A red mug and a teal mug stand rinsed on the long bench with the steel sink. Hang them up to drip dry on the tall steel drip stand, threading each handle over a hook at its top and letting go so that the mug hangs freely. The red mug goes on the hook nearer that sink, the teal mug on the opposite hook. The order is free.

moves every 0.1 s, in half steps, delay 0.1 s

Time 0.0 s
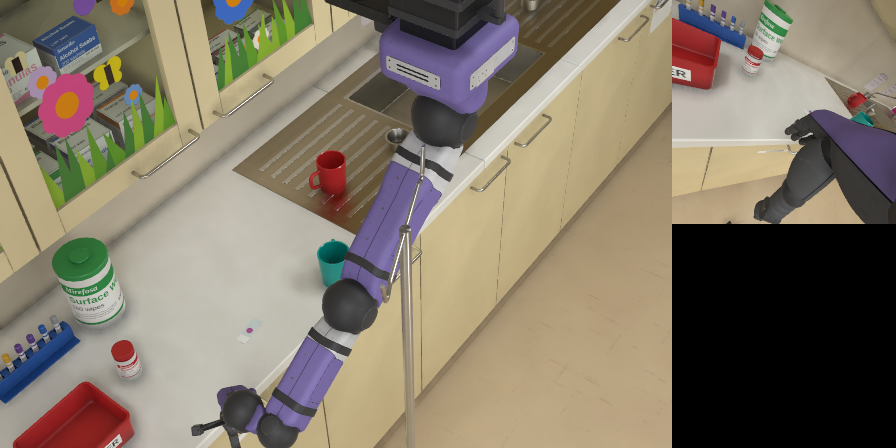C545 R419904510490599498476500597093t515490622i521603619m504605623r487605619l472601598e485820515

hold
B500497500
B500489500
B500478500
B500467500
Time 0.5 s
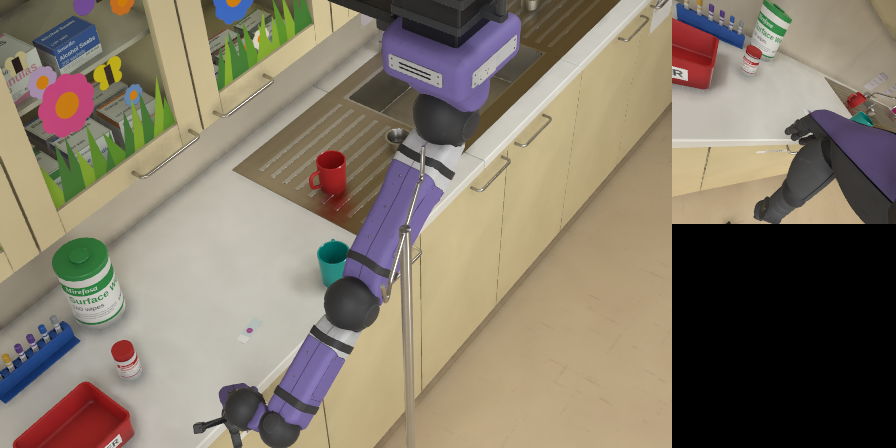C545 R421904512490599498476500597093t515490622i521603619m504605623r487605619l472601598e486820516

B500457500
B500448500
B500440500
B500435500
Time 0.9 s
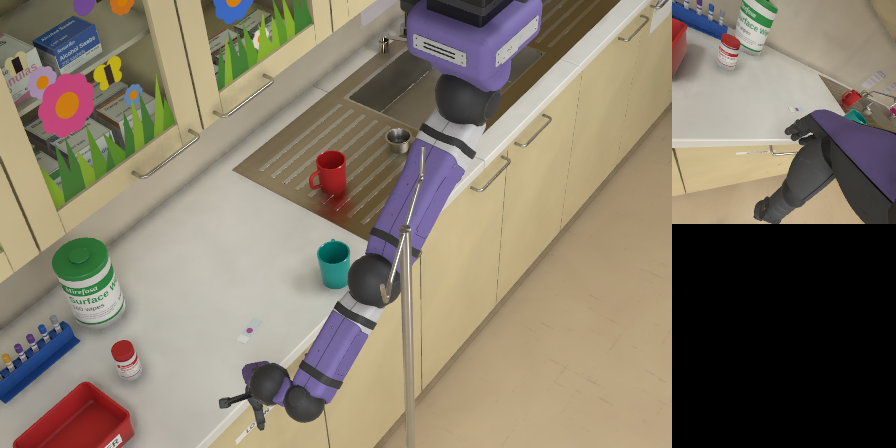C545 R433904527490600498476500597093t515490622i521603619m504605623r487605619l472601598e497820529

B500432500
B500431500
B500432500
B500434499
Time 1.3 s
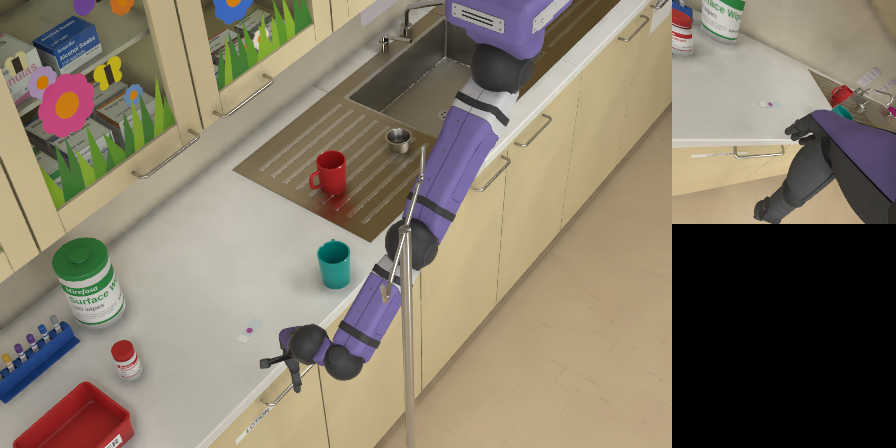C545 R451904549490600498476500597093t515490622i521603619m504605623r487605619l472601598e515820551

B500438499
B500443500
B500451500
B500460500
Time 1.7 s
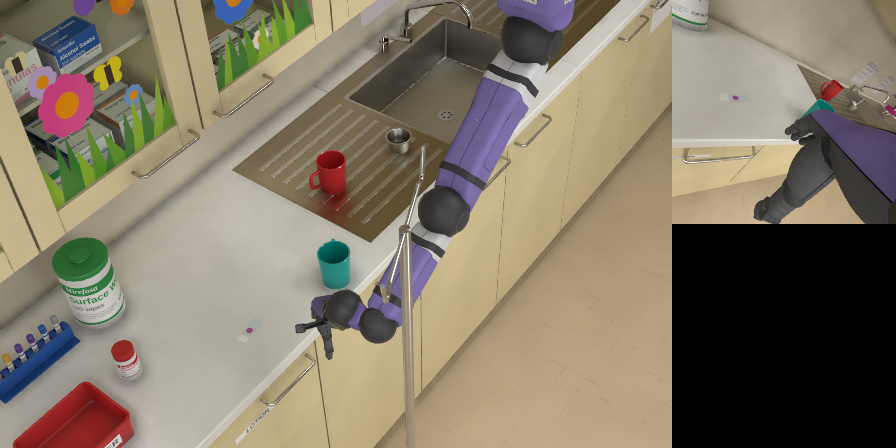C545 R467904569490600498476500597093t515490622i521603619m504605623r487605619l472601598e531820571

B500471500
B500482500
B500492500
hold
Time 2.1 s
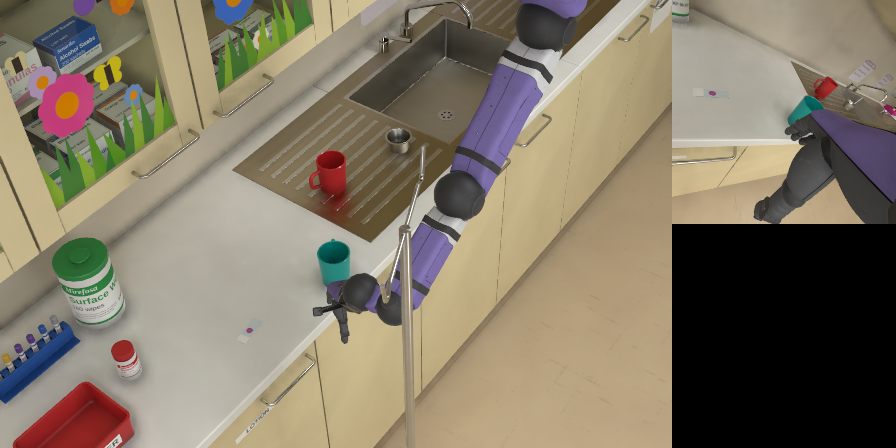C545 R474904578490599498476500597093t515490622i521603619m504605623r487605619l472601598e540820582

hold
hold
hold
hold
R477492496497494503500
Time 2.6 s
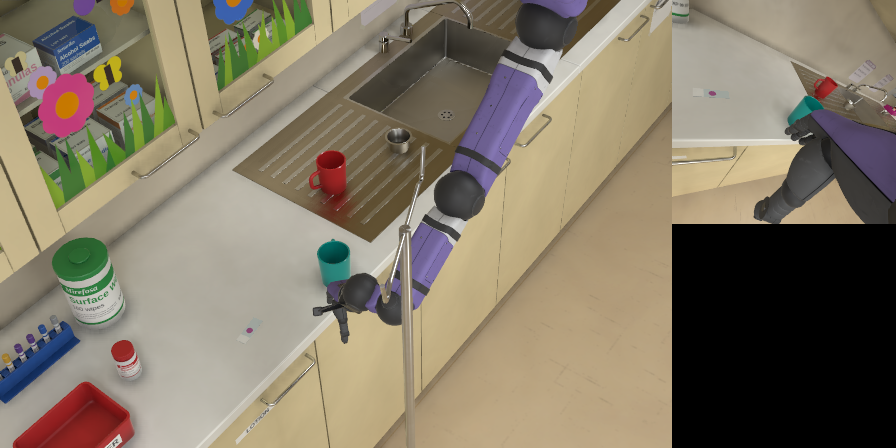C545 R474904578490600498476500597093t515490622i521603619m504605623r487605619l472601598e540820582

R452484490492488507500
R428476488486482509500
R416474491483478513500
R404472501481474513500
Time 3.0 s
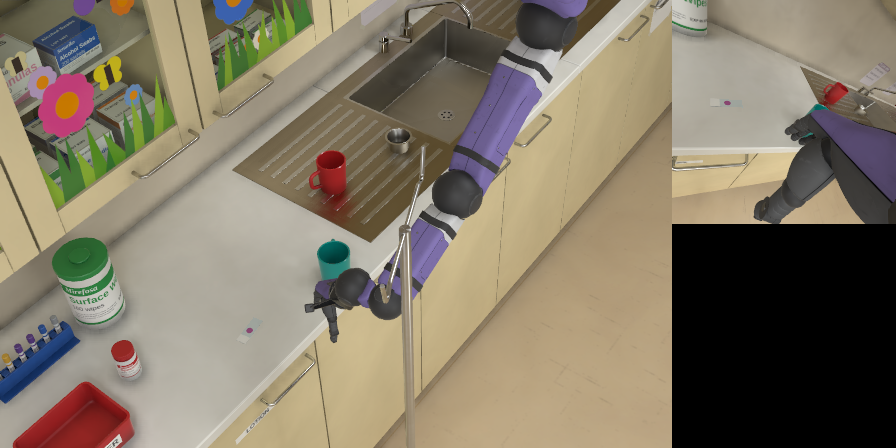C545 R465902576487599492469504595093t515490622i521603619m504605623r487605619l472601598e539822585

R406478511480472514500
R416486527479470512500
R432494540478470510500
R448498551480472509500
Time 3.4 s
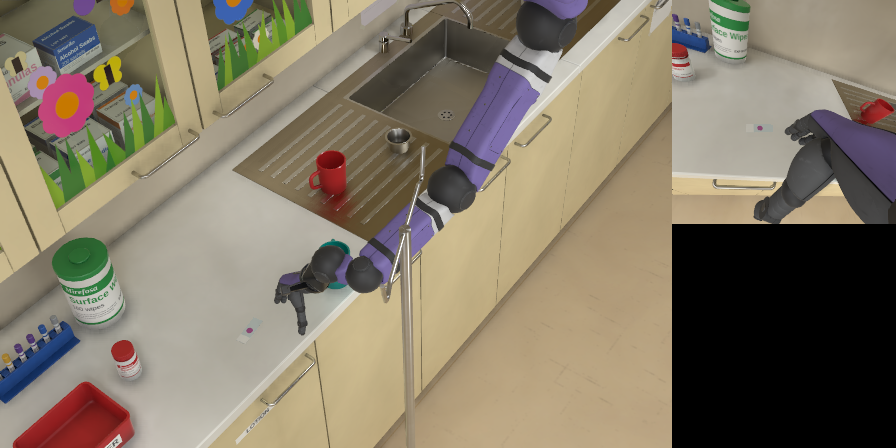C545 R446897577482595475450513586093t515490622i521603619m504605623r487605619l472602598e538829597

R464498558484472508500
R477498564486474507500
R484496568488474509500
R493494567491476510500
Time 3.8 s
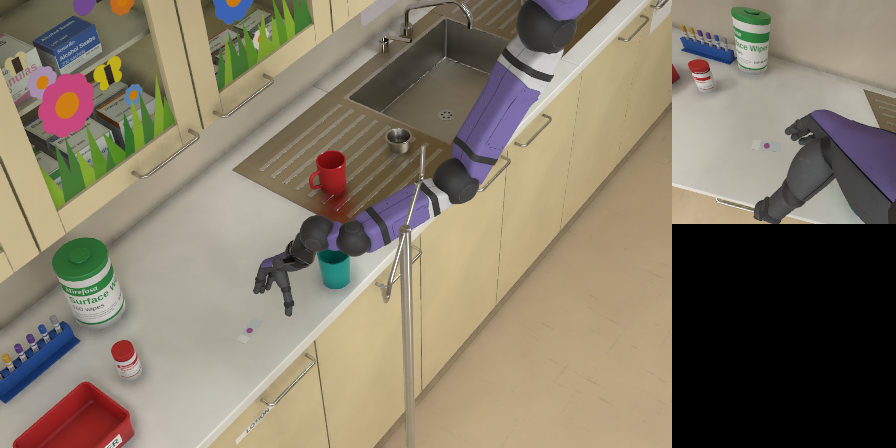C545 R437896588483591461434519572093t515490622i521603619m504605623r487605619l472602598e542838614

R499492566493476509500
R507492566495478508500
R514490567495478510500
R520488565495478510500
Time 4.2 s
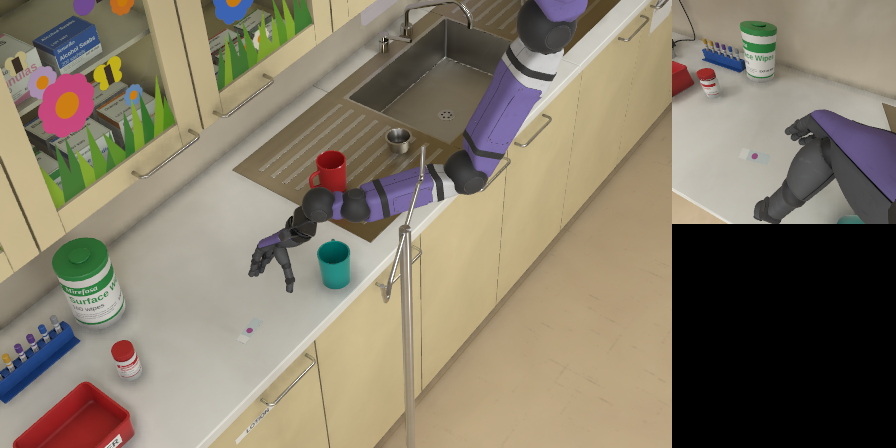C545 R436894602485588454421517559093t515490622i521603619m504605623r487605619l472602598e550844626

R522486565497480510500
R525484561498480511500
R528486560498478511500
R529486562498478511500
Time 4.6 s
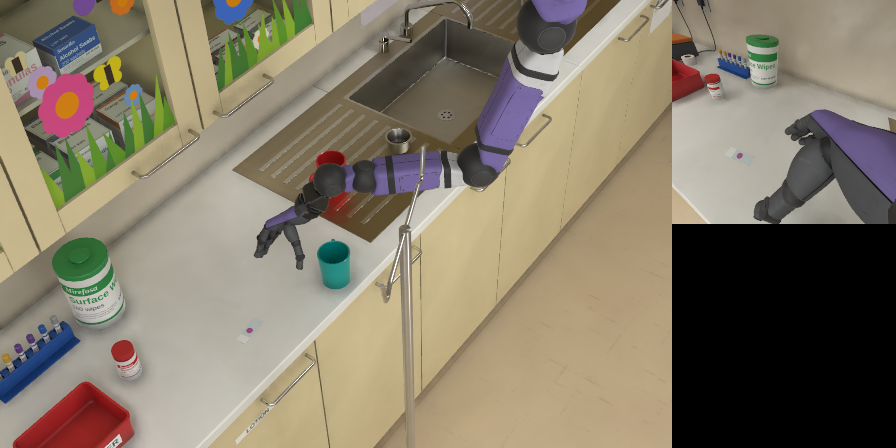C545 R440891615486586451412512546093t515490622i521603619m504605623r487605619l472602598e557847635

R528484560498480511500
R534488558497478510500
R538492556496478508500
R540494558495476508500
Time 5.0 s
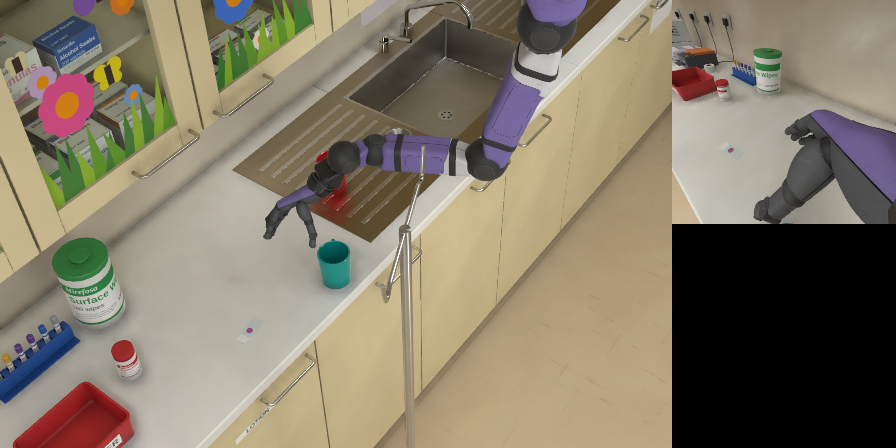C545 R447888628486584448405504532093t515490622i521603619m504605623r487605619l472602598e562849641

R546500556494474507500
R550508550491472505500
R551518541491472503500
R548526527490474502500
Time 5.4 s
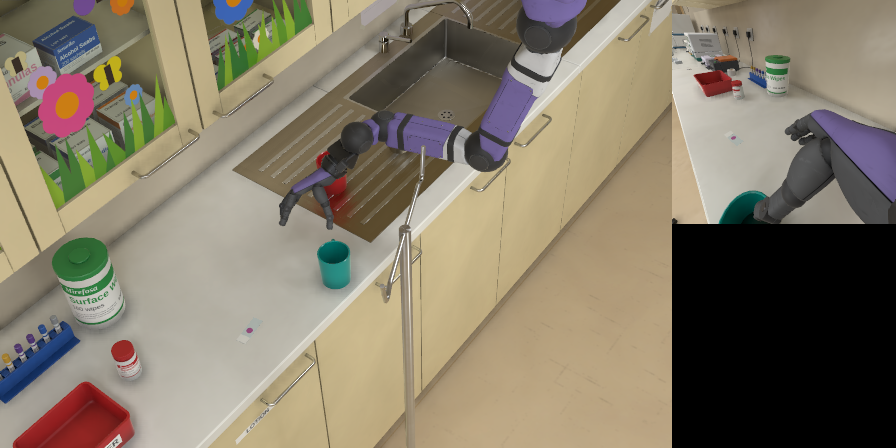C545 R457888640491582443401500514093t515490622i521603619m504605623r487605619l472602598e562848648

R540528515491478499500
R530526506493484498500
R520520501493490498500
R512514498
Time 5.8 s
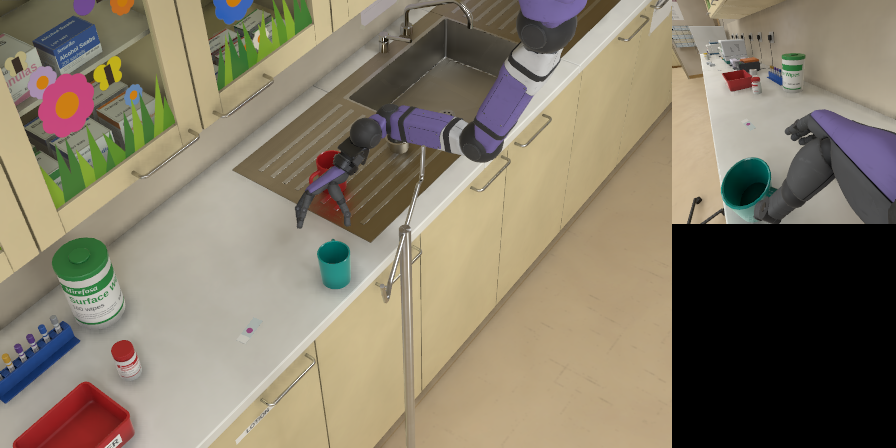C545 R466894644500578438400499499093t515490622i521603619m504605623r487605619l472602598e560846654

R508510499497496499500
hold
hold
R499500498
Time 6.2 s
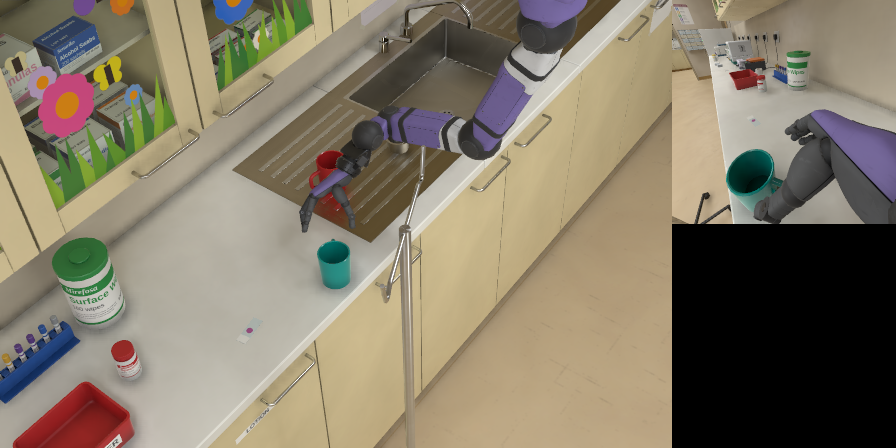C545 R468896643503576436400500496093t515490622i521603619m504605623r487605619l472602598e559846655

hold
hold
hold
R505516483
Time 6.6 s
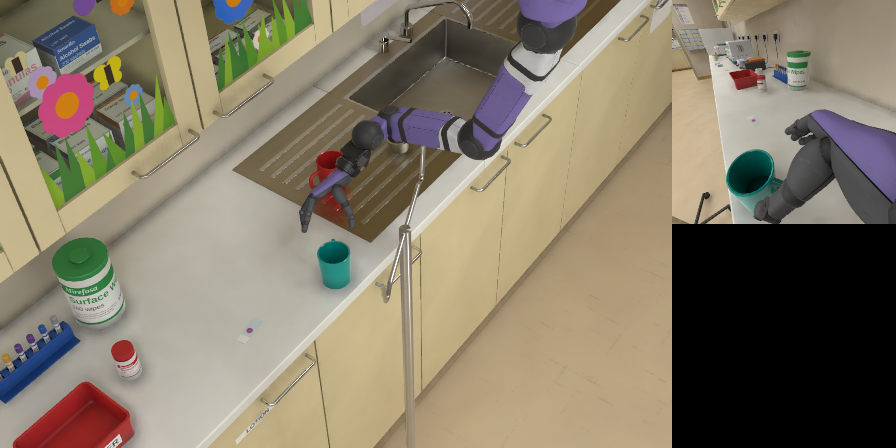C545 R468896643503577436400500496093t515490622i521603619m504605623r487605619l472602598e559846655

R508532465
R511542453500502500500
R508540459
R506538464
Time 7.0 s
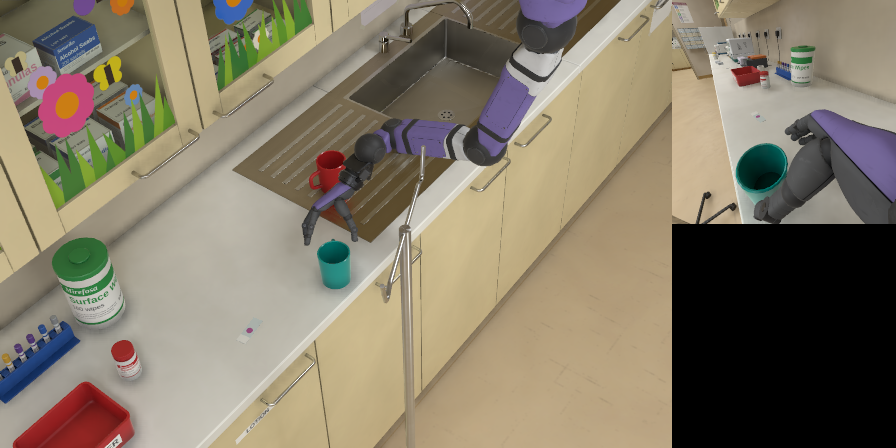C545 R469902636502577436400500496093t515490622i521603619m504605623r487605619l472602598e562847652

R503536467
R501530474
R501524480
R500516487
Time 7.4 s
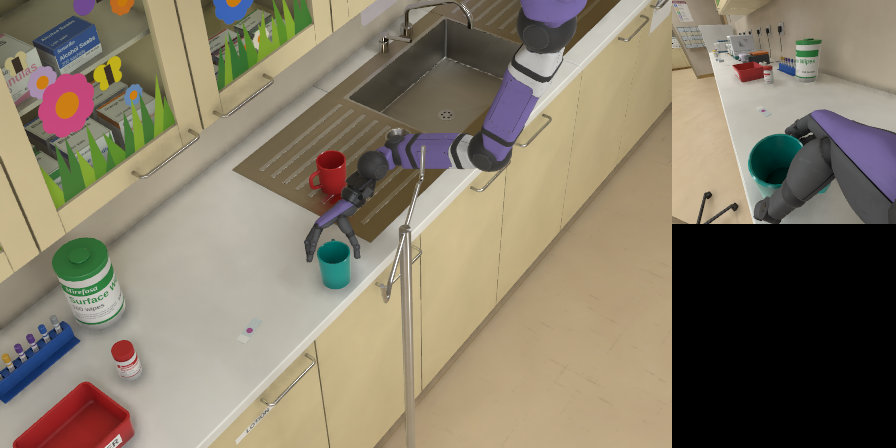C545 R470909630502577436400500496093t515490622i521603619m504605623r487605619l472602598e564849648

R501510491
R500504496
hold
hold
hold
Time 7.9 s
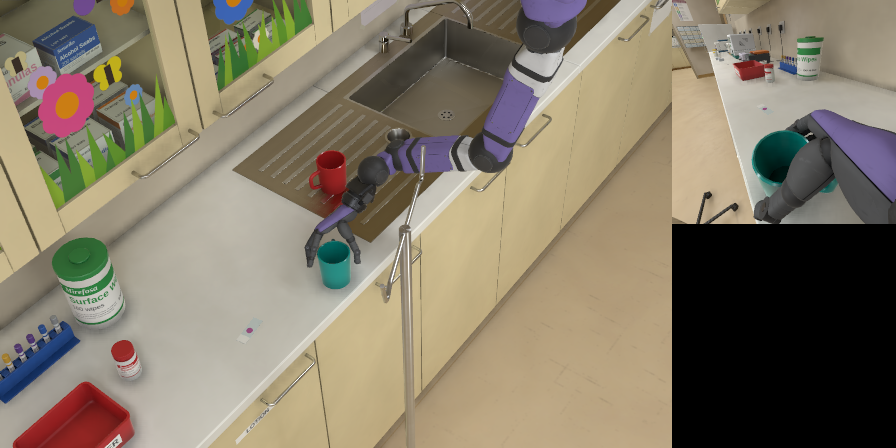C545 R470911628502577436400500497093t515490622i521603619m504605623r487605619l472602598e565849647

Rt500505500i500496501m500495500r500495500l500497502
hold
Rm500495500l500497502
Rt500504500m500495500r500496500l500497502
Rt500505500m500495500r500495500l500496502
Ri500498501m500495500
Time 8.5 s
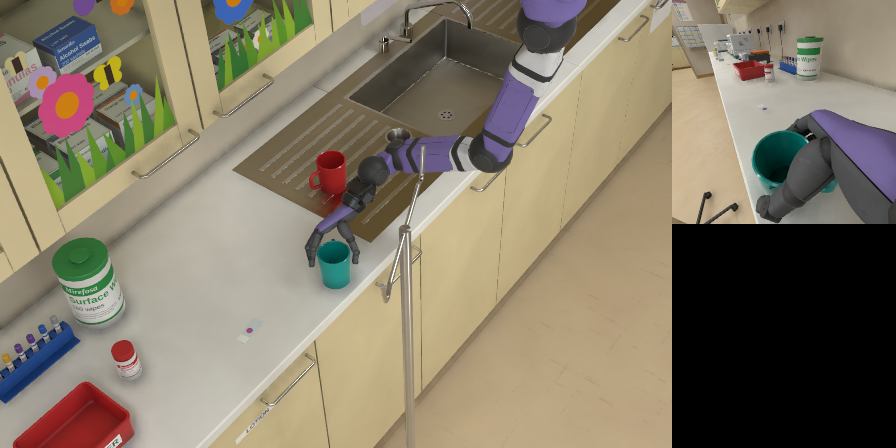C545 R470911628502577436400500497089t515496622i521599620m504599623r488600620l472598600e565849647

Rt500505500i500491503m500495500r500496500l500496502
Rt500505500i500500501m500495500r500496500l501496502
Rm500495500r500496500l501496502
Rt500499500m500495500r500496500l500496502
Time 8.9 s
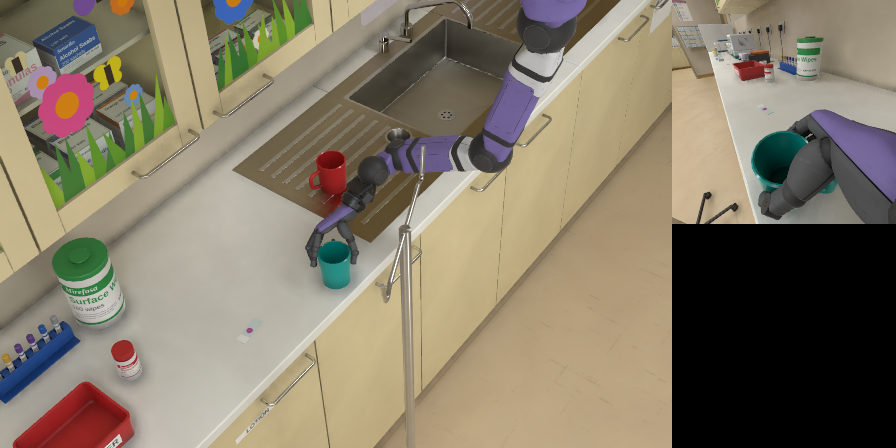C545 R470911628502577436400500497079t515500622i521596621m504593623r488594620l472593603e565849647

Rt500499500m500495500r500496500l500496501
Rm500495500r500496500l500496501
Rm500495500r500496500l500497501
Rt500501500m499500500r500499500l500501500
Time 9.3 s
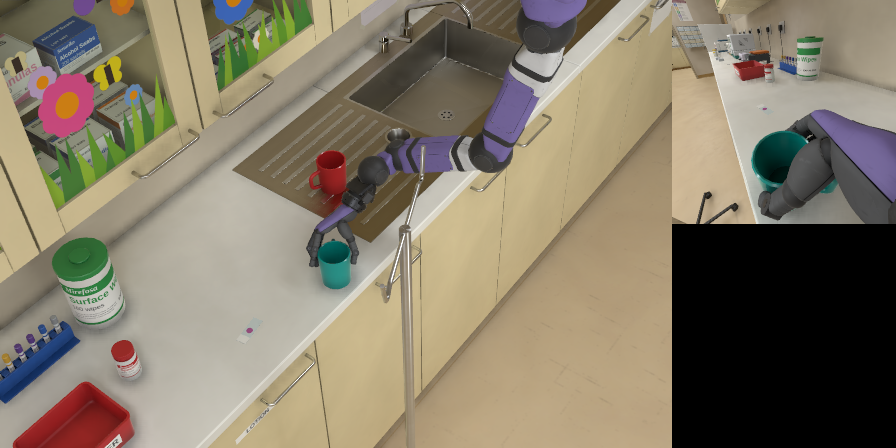C545 R470911628502577436400500497079t515500622i521599621m504587623r488589620l472588605e565849647

Rt500515501i500493502m500497500
Rt501529498i499486503m500493499
Rt502539495i499481503m501488499
Rm500487498
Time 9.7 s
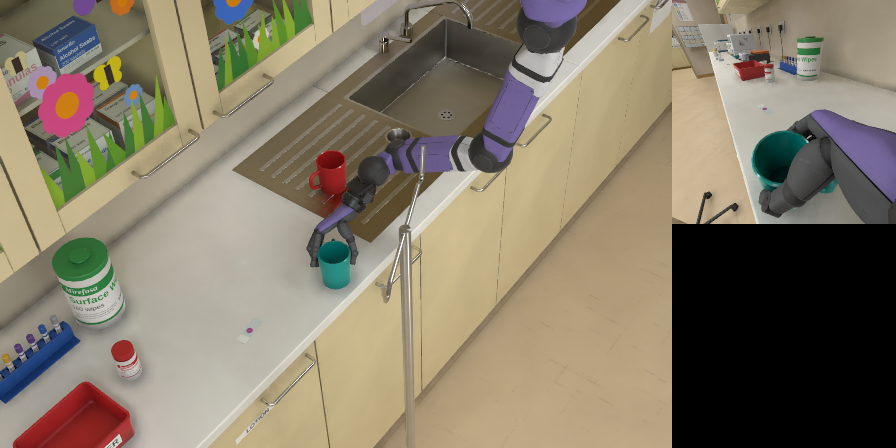C545 R470911628502577436400500497074t515503622i521596621m504587623r488588620l472589604e565849647

R500490500t502539493i500482502m500485498r500497500l500498501
R500472500
R500448500m501486498
R498430501i499486502r500495500
